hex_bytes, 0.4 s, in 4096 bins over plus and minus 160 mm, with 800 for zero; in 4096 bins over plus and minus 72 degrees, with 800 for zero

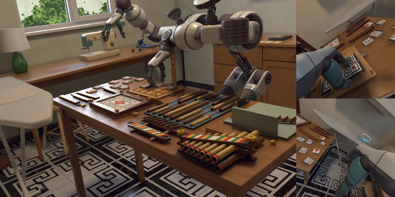R -258 202 2100, 0 100 0, -83 0 -56, 119, tips 21 -14 152, 30 130 154, 6 130 155. L 7 420 1603, 0 100 1, 77 0 63, 56, tips 21 -20 153, 30 -96 154, 6 -96 154. Base. Camera 1265, -3 31 95, 99 10 0

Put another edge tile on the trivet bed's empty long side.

800800800800800800000800800800800800800800800800B4F5BF6AD8028027F2863800800800800800800800800800800800800
